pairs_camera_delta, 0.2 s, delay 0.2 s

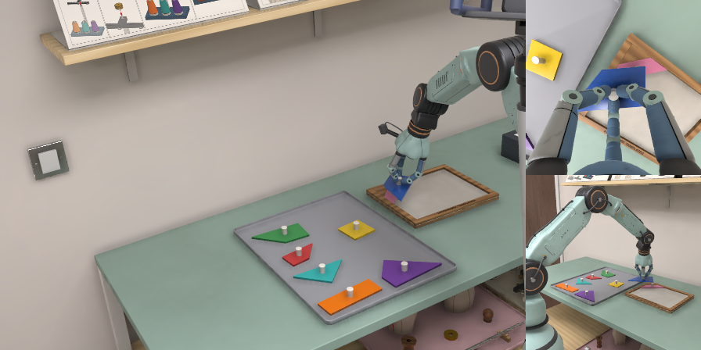R 373 7 1862, -20 79 58, 86 -14 49, 10, tips 0 -13 146, 11 7 146, -11 7 146. Base. Camera 965, -9 -89 -45

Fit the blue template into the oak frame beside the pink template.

position x=+31 y=+21 z=+6 rotation rx=-1.4 ry=-6.1 rz=-4.0 grip=-10 thumb thumb_x=+0 thumb_y=+9 thumb_z=-4 index index_x=-10 index_y=-8 index_z=-6 middle middle_x=+12 middle_y=-9 middle_z=-7
